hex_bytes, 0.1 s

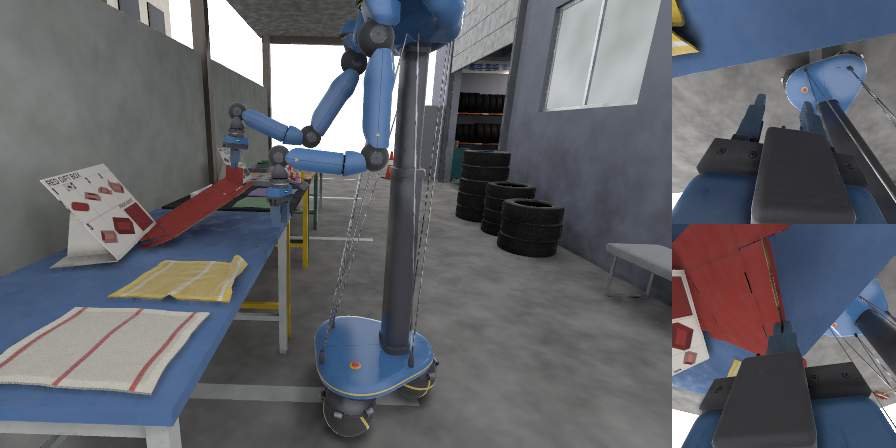R -431 169 1547, -8 99 -6, 81 10 57, 2. L -186 321 1210, 0 100 -1, 37 0 93, 50. Base. Camera 1232, 1 26 97, 100 -3 0

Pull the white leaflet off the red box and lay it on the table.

8038918AA87C7EF7F4FFF80080080080080080076A800800800
